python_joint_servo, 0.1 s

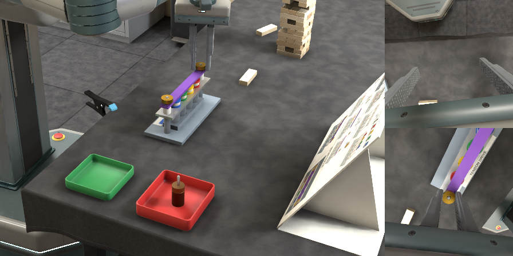R joints 97 33 -91 108 -84 91 151, 568 -131 108, 0 0 -100, -97 -24 0, 25. L joints 96 38 -80 128 -78 98 -89, 455 147 151, 0 0 -100, 0 100 0, 128. Torso joints 542. Camera 1017 -1491 843, -27 79 -54, 94 34 2
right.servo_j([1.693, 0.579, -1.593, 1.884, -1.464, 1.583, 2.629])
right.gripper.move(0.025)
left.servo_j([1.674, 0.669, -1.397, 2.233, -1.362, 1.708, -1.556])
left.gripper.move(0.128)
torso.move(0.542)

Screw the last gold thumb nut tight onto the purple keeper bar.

right.servo_j([1.695, 0.578, -1.598, 1.884, -1.462, 1.579, 2.838])
right.gripper.move(0.037)
